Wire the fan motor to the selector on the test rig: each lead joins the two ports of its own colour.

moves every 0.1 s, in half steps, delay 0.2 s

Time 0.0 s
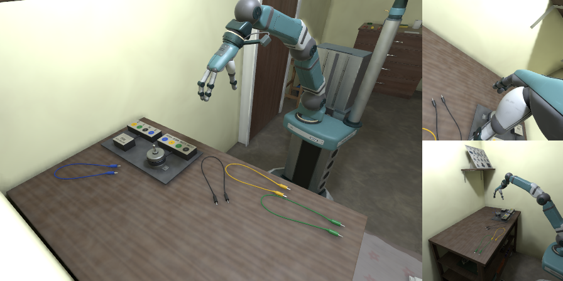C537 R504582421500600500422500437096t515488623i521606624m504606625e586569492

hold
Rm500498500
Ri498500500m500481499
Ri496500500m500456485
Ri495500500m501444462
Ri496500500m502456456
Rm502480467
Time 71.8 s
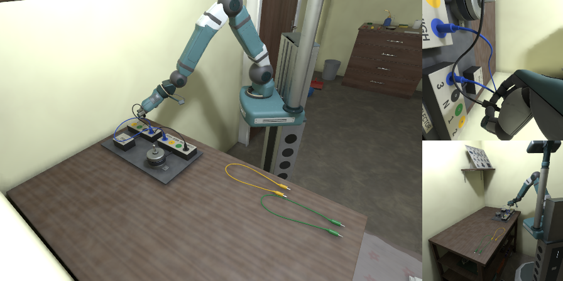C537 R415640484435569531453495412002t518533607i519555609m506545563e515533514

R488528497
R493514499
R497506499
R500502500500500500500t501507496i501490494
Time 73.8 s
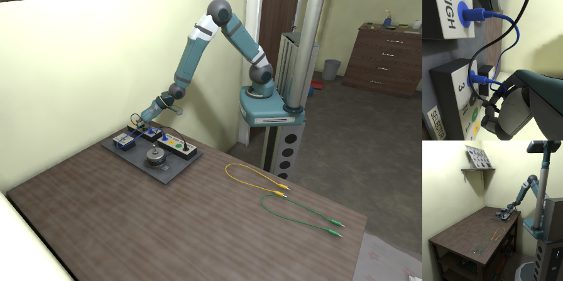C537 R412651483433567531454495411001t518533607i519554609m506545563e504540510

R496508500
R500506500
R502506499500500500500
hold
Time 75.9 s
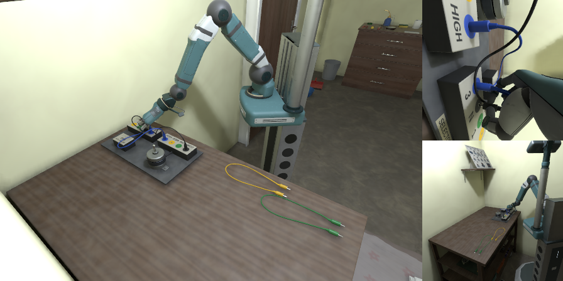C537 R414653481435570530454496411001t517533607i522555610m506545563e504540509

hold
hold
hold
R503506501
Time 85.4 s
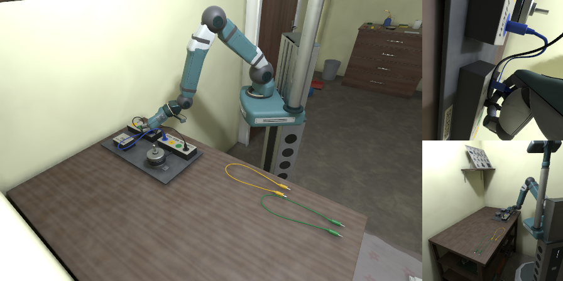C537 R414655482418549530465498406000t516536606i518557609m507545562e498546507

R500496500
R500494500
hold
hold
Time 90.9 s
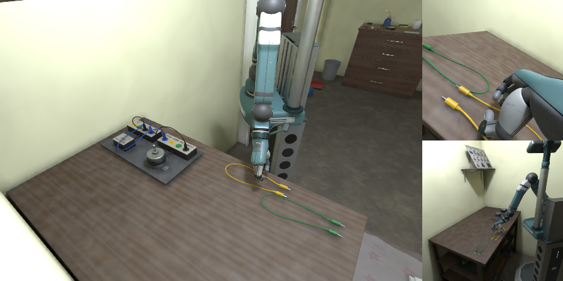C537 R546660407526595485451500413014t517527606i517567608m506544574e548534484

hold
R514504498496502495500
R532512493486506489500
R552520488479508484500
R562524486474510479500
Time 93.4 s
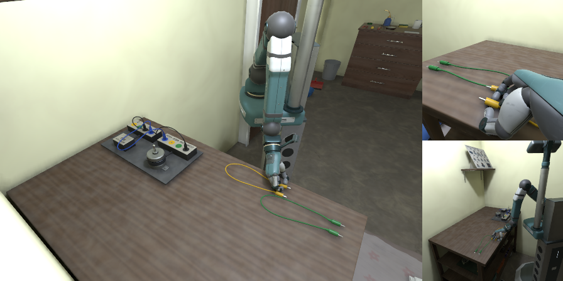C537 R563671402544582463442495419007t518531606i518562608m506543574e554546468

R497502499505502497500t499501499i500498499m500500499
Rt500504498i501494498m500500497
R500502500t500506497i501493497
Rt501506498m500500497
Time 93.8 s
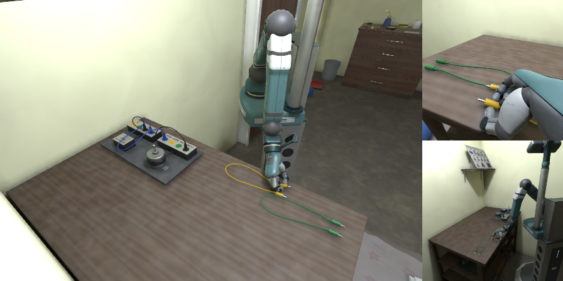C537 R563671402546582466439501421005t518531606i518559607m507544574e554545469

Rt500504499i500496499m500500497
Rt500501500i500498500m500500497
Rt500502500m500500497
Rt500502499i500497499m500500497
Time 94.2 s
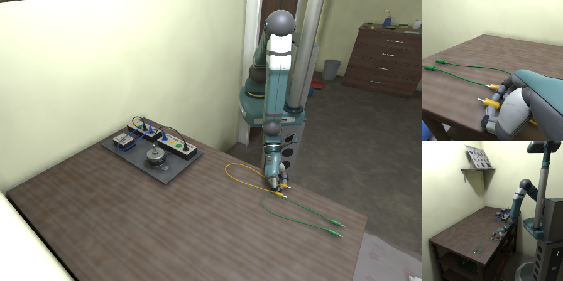C537 R563671402546582466439501421002t518534605i519557606m507544570e554545469

Rt500503499i501496499m500500497
Rt500504498i501495498m500500497
R500500500t500505497
R500488500t500508496i501492496m500501498
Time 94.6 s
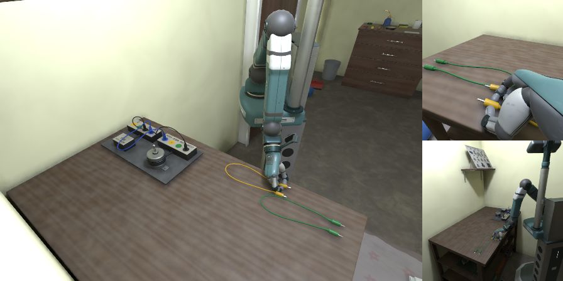C537 R563671402546582466439501421002t518534606i519557607m507544565e554545469

R498470501
R484456508500498504500t500505498i501494498
R463450520498496514500t501503499i501496499
R432454535499494525500
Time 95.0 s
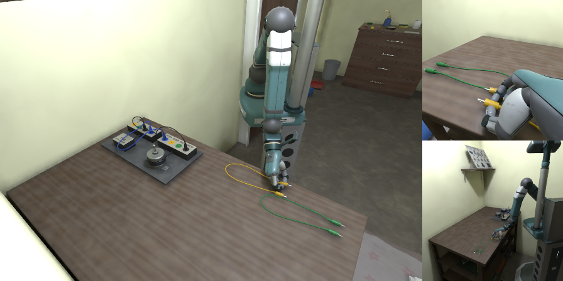C537 R563667402546582466439501421001t518534606i519557607m507545563e554543471

R408458544499494534500i501495498
R396462550499492538500t500504498
R392462552502494541500t500505497i501493496
R391460550505494542500t500507497
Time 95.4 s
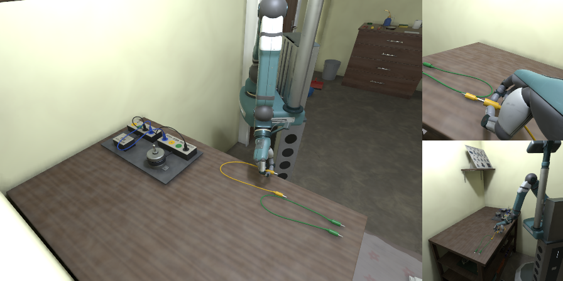C537 R547658410531589467443489418002t518534606i519557608m507545563e549535482

R390460549507496541500t500508496i501492495
R388460548508496540500i502491495
R386460549513496540500t501509496i502490495
R387460550516496541500
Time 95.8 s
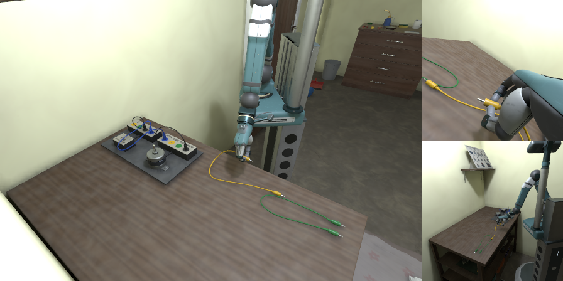C537 R525650420505595470452476416001t518534606i519557607m507545563e544529495

R387460552516496541500
R388462554516498541500
R387462555516498541500
R389462556517498540500
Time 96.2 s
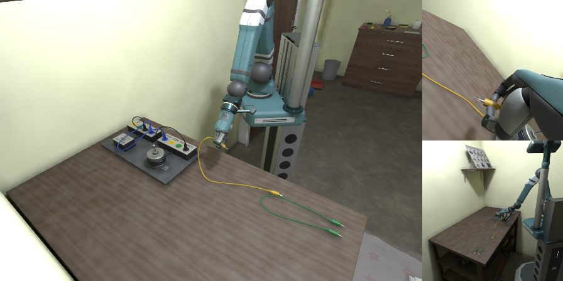C537 R501642430478595479462472412001t518534606i519556608m507545563e543525507

R390462558521498539500
R390464558525498539500
R387468555527496538500
R387494552528496535500
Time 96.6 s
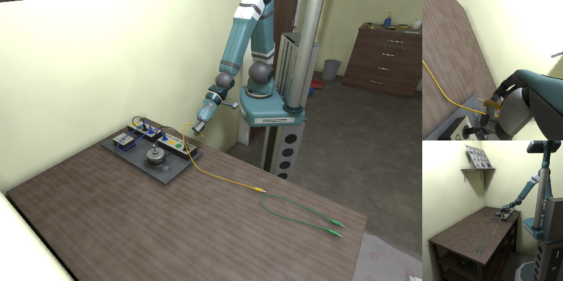C537 R479634442453588491471475407001t518534606i519556608m507545563e543523514

R393528550527496533500
R412556543523498524500
R433570532515500517500
R454566524509502509500
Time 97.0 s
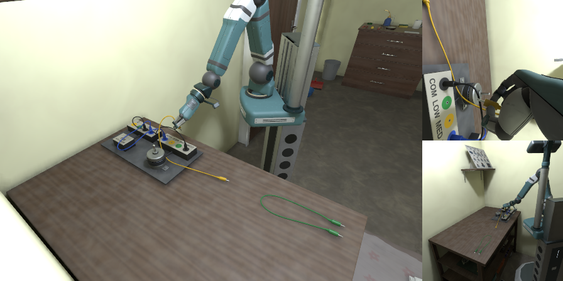C537 R457635452434575505479488403001t518534606i519556608m507545563e537525513

R465556519504504505500
R477540513501504502500t501507497i501494497m500500499
R486526509t500505498i500495498
R493512503
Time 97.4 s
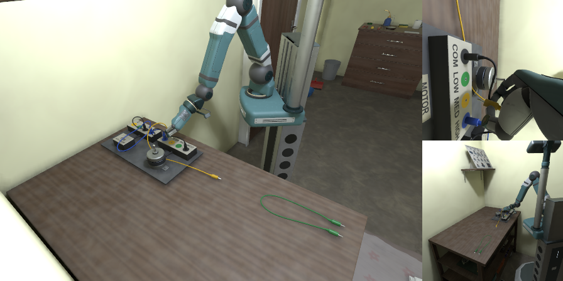C537 R448647457430570510478492403001t518534606i519556608m507545563e522531505

Ri501495498
hold
hold
hold
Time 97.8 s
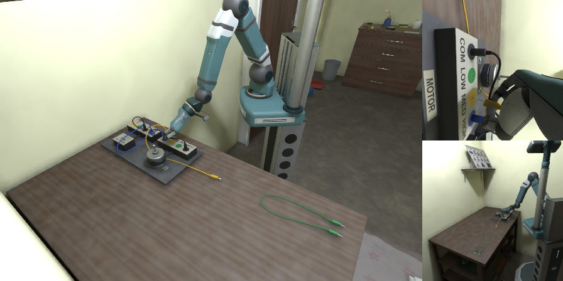C537 R446650457430570511477492403002t517534606i518557608m507545562e519533503

R501504502496502502500
R503510501494502501500
R503512501496502500500
R499512498496502502500
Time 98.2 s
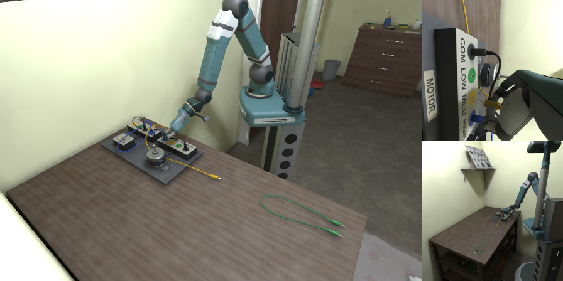C537 R447650458429570510476490403002t517534606i519557608m507545562e519533503

R495510498
R495510498
R497508499
R500506500500500500500
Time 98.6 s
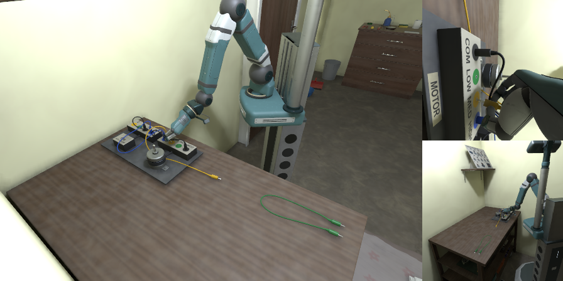C537 R446652457429570509476488404002t517534606i519557608m507545562e516535501

Rt501506497i501494497
Rt501507497i501493497
Rt501508496i501492496
Rt501509496i502491495
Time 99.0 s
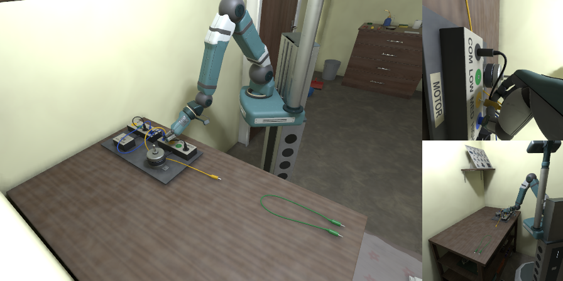C537 R446653457429570509476488404002t517534606i519557608m507545562e515536500

Rt501510495i502490495
Rt501511495
Rt501510495
R502500499501498506500t501509496
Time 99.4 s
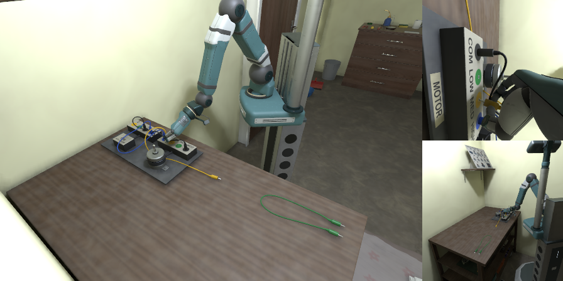C537 R446653457429570509476488404001t517534606i519556608m507545562e515536500

R506500499502494513500i501491495
R511500499502490519500t501506498i501494497
R513502498503490521500t501505498i501495498
R510504497502492517500i501494497
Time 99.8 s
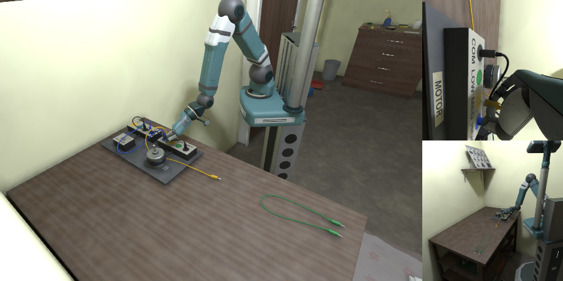C537 R447653457425565508479487403001t517534606i518556608m507545562e515536500

R506504499502494513500t501507497i501493497
R504504500i501492496
Rt502508496
hold
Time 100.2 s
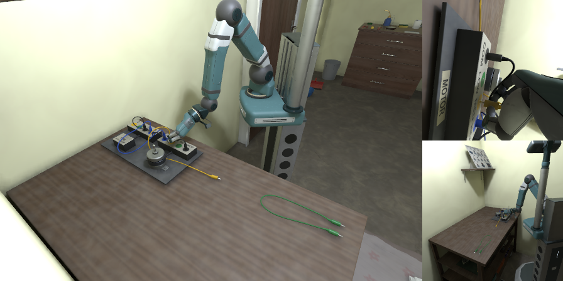C537 R448653456417556505485487402002t517534606i518557608m507545562e513539497

hold
R501506502496500502500t502514493i503487492m500500502
R502510504495502503500t503521487i504480486
R501512502t504524485i505478484m500500501
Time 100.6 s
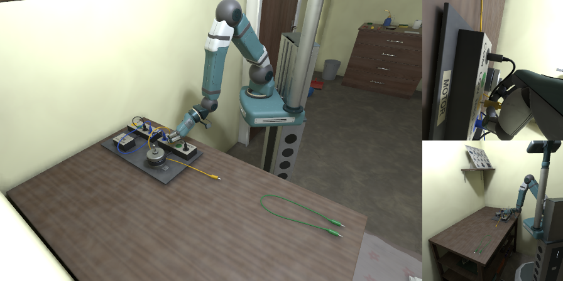C537 R448653456417556504486487402001t517534606i518557608m507545562e513539497

R501512502
R501512502m500500499
R502514504
R502514504
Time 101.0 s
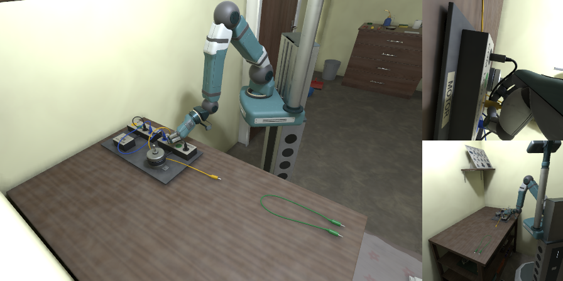C537 R448654456417555504485484402000t515535606i519556608m507545564e511541496

R501516502
R501516502
R502516504
R502516504
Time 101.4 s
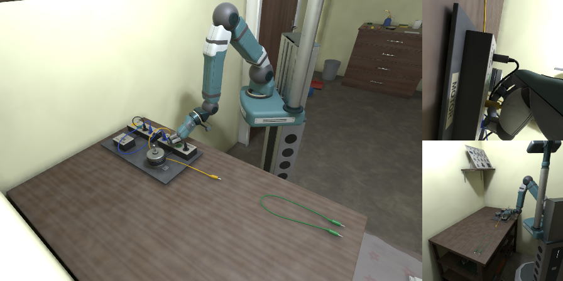C537 R448656456417555503485484402000t515536606i519556608m507545563e510542495

hold
hold
R501508502
R500500500
R500498500
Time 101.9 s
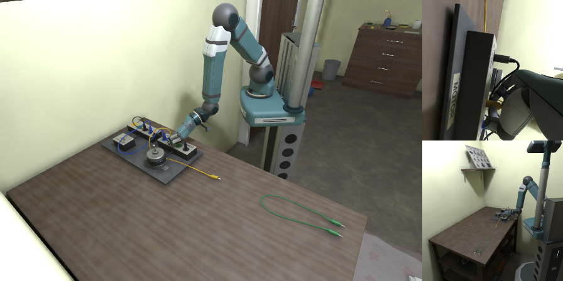C537 R449656456417555503485483403000t514536606i519556608m507545563e509542495

R500496500
hold
Rt505520487i504481487m500501499
Rt504519488i504482488
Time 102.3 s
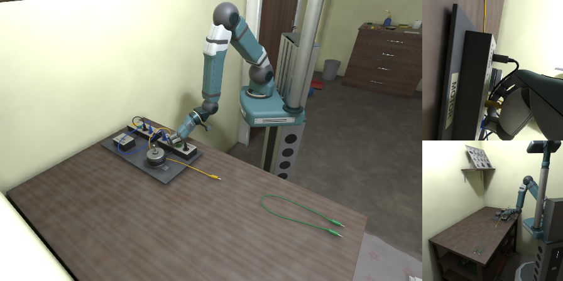C537 R449655456417556504485484402000t516535606i519556608m507545563e510541495

Rt504521486i504480486
Rt505522485i505479485
Rt504516490i503486490m500499503
Rt502503497i500500497m500498507
Rt502493500i499510500m500498511
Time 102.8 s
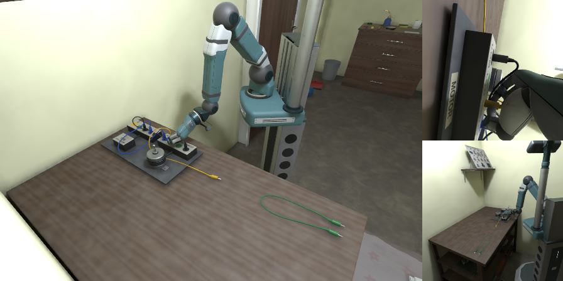C537 R448655456417555504485484402000t516535606i519556608m507546562e510541495

Rt501491501i498512500
Rt501490502i499511501
Rt500495500i499508500m499500503
Rt500499500m499501504
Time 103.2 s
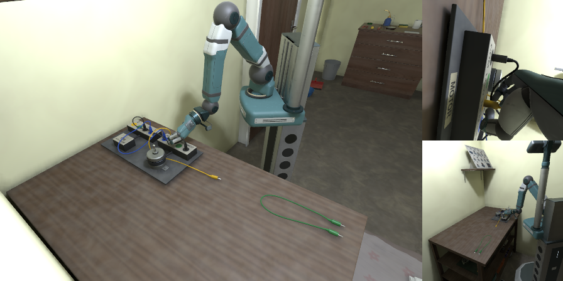C537 R449655456417555504485484402011t517528606i517565607m507543571e510541495

Rt500501499
Rm500501505
Ri500499501
R504494498
R508486498500498500500i500498500m500501504
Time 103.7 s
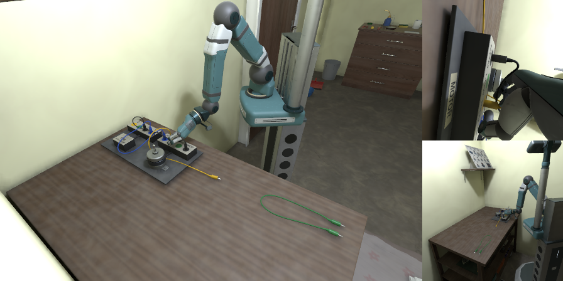C537 R449655457417555504485484402016t517526606i517571607m506543573e510541495

R517476498i500498500
R528466498499496498500i500498499
R535454494498496492500i500498500m500500498
R536444487496498487500
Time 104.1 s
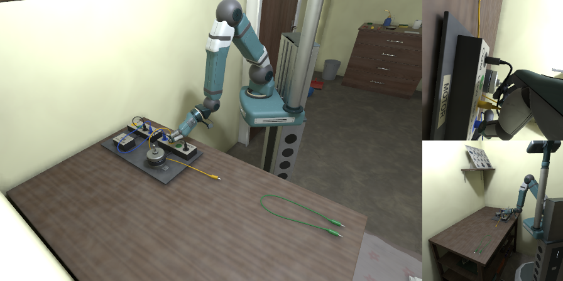C537 R451651456417555502486484402015t517526606i517569608m506544577e513539497

R538436477491500478500
R542436467488502466500m500500499
R546454458487506455500
R552478451486510449500
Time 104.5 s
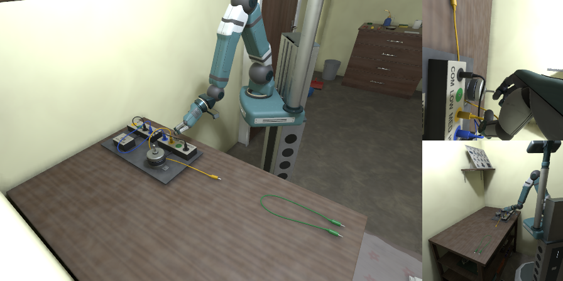C537 R459640453424565499485481403014t517526606i517568608m506544575e527529505

R554500445487512446500
R555514444490516447500
R557522444491518449500
R557528444494520450500
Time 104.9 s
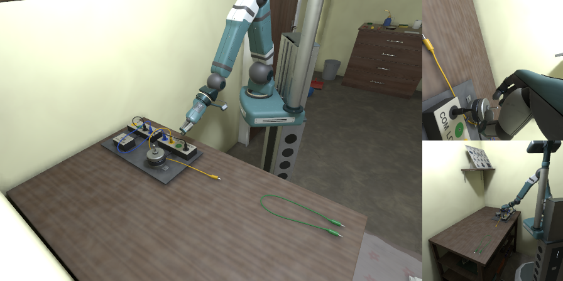C537 R471637443452588497471481406014t517526606i517568608m506544575e538525511

R555550444497520453500
R551572449500520458500
R541576460500516469500
R531564472500512478500
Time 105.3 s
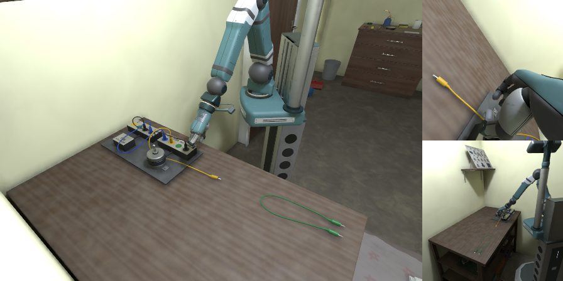C537 R483646432484599499452491413014t517526606i517568608m506544575e536527505

R520544481500508487500
R513528489500506491500
R506514495
hold
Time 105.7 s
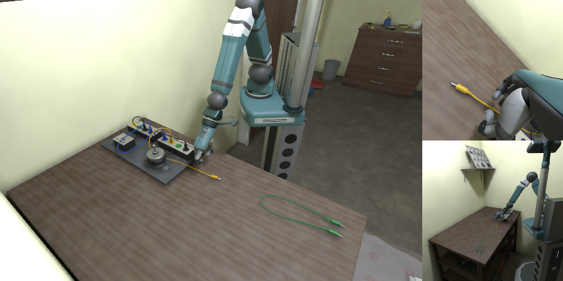C537 R489657427498600500445499417014t517526606i517568608m506544575e531532494

hold
hold
R513512480500494500500
R527524460502490499500
R535532448502486499500
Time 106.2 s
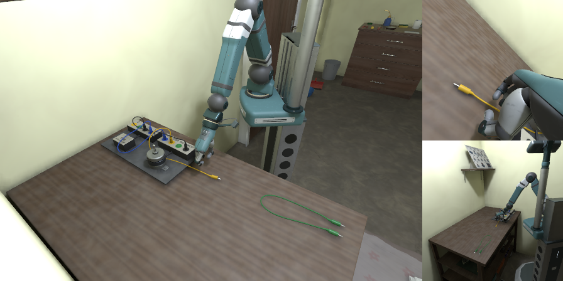C537 R489659426500600500444500417014t517526606i517568608m506544575e530533492

R534534450502488499500
R526536465502492499500
R515536481500496500500
R507528492
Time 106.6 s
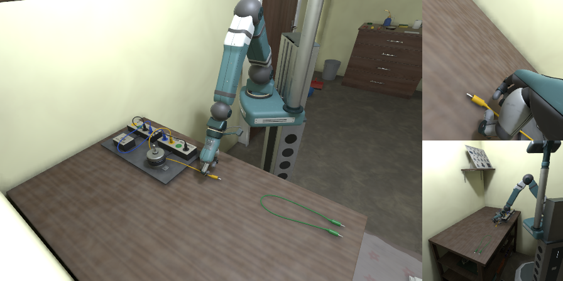C537 R495665417501600501451502413014t517526606i517568608m506544575e529538484

R504520498
R500508500500500500500
R500502500
hold
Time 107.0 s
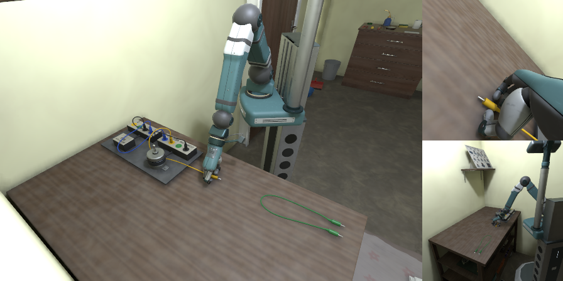C537 R497671415501600501452502412014t517526606i517568608m506544575e528541479

hold
Rt500505500i500495500
hold
Ri501495500
Ri501495500
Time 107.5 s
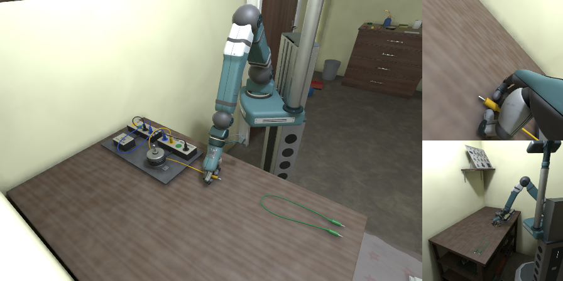C537 R497671415501600502453502412011t517528606i517565608m506544575e528542479

Rt500501500i501495500
Rt500497500i500495500
Rt500496500i500495500
Ri500495500
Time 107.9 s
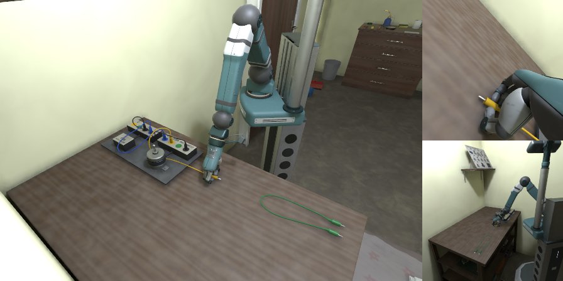C537 R497671415501600502453502412005t517532606i519559608m506544575e528542479

Ri501495500
Ri501495500
Rt500502500i500499499
Rt500505499i500497498m500500497
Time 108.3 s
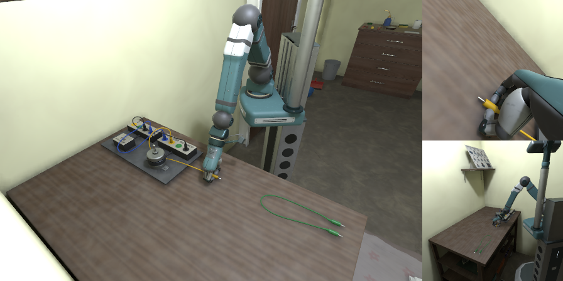C537 R497671415501600502453502412006t517528606i519554608m506544574e528542479

Rt501508497i501496496
Ri501494496m500500497
Rt501507497i502492496m500500497
Rt500505498m500500497
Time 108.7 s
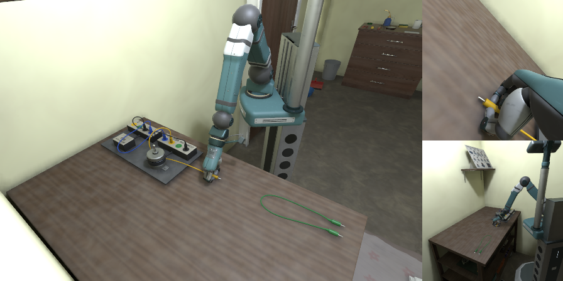C537 R497671415501600502453502412002t518532606i519554608m506544572e528542479

Rm500500497
Rm500500497
hold
Rm500500497
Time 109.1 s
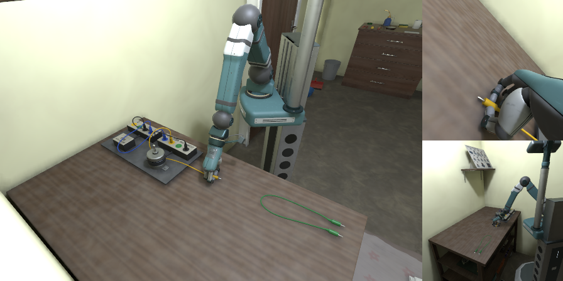C537 R497671415501600502453502412001t518533607i521555609m506544569e528542479

R500502500498506496500
R499502498493516490500t501503497i499492496m500500497
R497502499489528486500m500500497
R496502502486536480500i499493496m500501498
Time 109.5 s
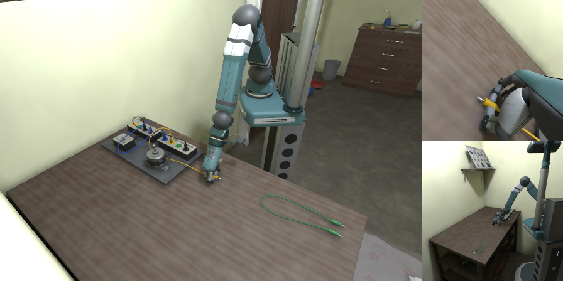C537 R497671414503600500450502413001t518533607i521555609m506544566e528542479

R497502504481538478500t500502497
R499502503479540479500t500502498m500501499
R499502503476538478500
R499502503474538479500
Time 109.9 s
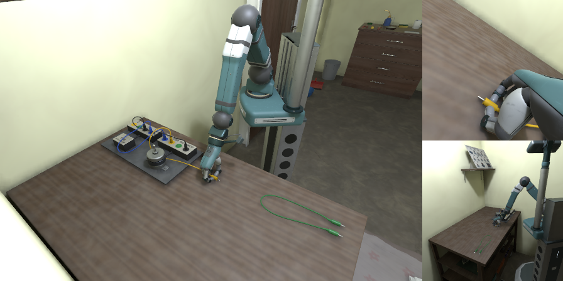C537 R497671414515598486430501428002t519533606i519555609m506545563e527542479

R501504502471536481500
R502504504467534483500
R502504504471528485500
R499504503480518490500
